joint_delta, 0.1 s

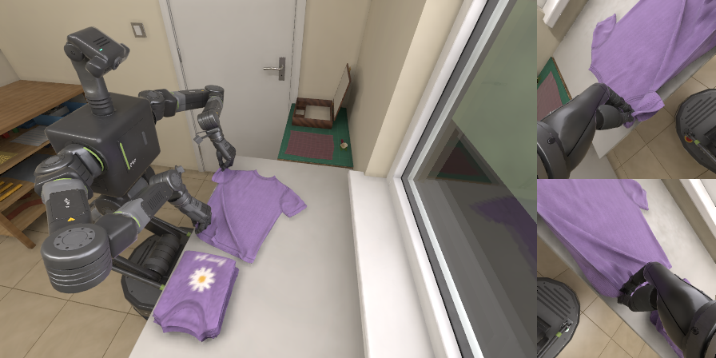R joints 104 46 -112 140 -122 73 -93, 330 -126 47, -25 -6 -97, 94 22 -25, 1, tips 17 38 126, 21 53 126, 7 54 126, -12 47 122, -28 48 109. L joints 73 61 -73 142 62 -88 65, 324 188 62, -29 6 -95, -93 20 30, 0, tips 15 -45 125, 23 -54 127, 2 -49 125, -12 -47 122, -27 -49 109. Torso joints 221. Base. Camera 666 -626 749, -12 74 -66, 99 16 1

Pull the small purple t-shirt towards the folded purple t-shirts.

R520494519491540505487499t505549469i498472485m497486492r500501500l500500500 Lt506453471i495531484m504513492r500499500l500500500 B500500500
